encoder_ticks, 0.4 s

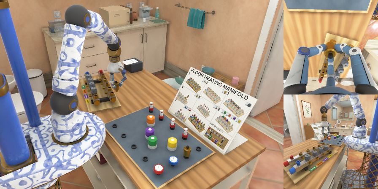R joints -27 19 6 112 -3 50 -118, 407 223 167, 0 0 -100, -89 45 0, 26, tips 0 -21 146, 17 10 146, -19 11 146. Torso joints 592. Base. Camera -97 -818 801, 47 71 -52, 84 -54 1
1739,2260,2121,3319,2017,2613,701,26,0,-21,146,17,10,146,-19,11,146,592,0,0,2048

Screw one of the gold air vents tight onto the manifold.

1693,2316,2155,3267,2001,2611,712,11,0,-10,141,1,1,138,-2,2,138,592,0,0,2048
